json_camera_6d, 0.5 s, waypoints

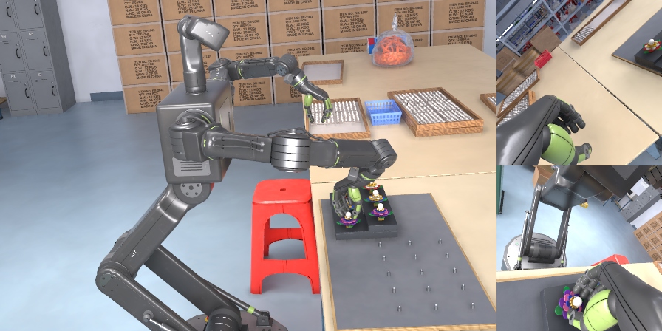R 283 137 1683, 9 93 35, -70 -19 69, 24, tips 15 27 124, 21 66 125, 4 66 125, -13 67 122, -27 69 109. L 249 -168 2127, 8 93 36, -98 1 20, 25, tips 15 -27 125, 21 -66 125, 4 -67 125, -13 -67 122, -28 -69 109. Base. Camera 815, -9 -93 -35
{"right": {"position": [0.283, 0.137, 1.683], "rotation": [-0.709, 0.310, -0.634, -0.699, -0.189, 0.689], "gripper": 0.024, "thumb": [0.015, 0.027, 0.124], "index": [0.021, 0.066, 0.125], "middle": [0.004, 0.066, 0.125], "ring": [-0.013, 0.067, 0.122], "little": [-0.027, 0.069, 0.109]}, "left": {"position": [0.249, -0.168, 2.127], "rotation": [-0.186, 0.365, -0.912, -0.979, 0.010, 0.204], "gripper": 0.025, "thumb": [0.015, -0.027, 0.125], "index": [0.021, -0.066, 0.125], "middle": [0.004, -0.067, 0.125], "ring": [-0.013, -0.067, 0.122], "little": [-0.028, -0.069, 0.109]}, "base": [0.000, 0.000, 0.000]}

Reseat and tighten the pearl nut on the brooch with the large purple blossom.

{"right": {"position": [0.285, 0.136, 1.683], "rotation": [0.071, 0.338, -0.938, -0.993, 0.111, -0.035], "gripper": 0.024, "thumb": [0.015, 0.027, 0.124], "index": [0.021, 0.066, 0.125], "middle": [0.004, 0.066, 0.125], "ring": [-0.013, 0.067, 0.122], "little": [-0.027, 0.069, 0.109]}, "left": {"position": [0.249, -0.168, 2.127], "rotation": [-0.187, 0.365, -0.912, -0.979, 0.010, 0.204], "gripper": 0.025, "thumb": [0.015, -0.027, 0.125], "index": [0.021, -0.066, 0.125], "middle": [0.004, -0.067, 0.125], "ring": [-0.013, -0.067, 0.122], "little": [-0.028, -0.069, 0.109]}, "base": [0.000, 0.000, 0.000]}
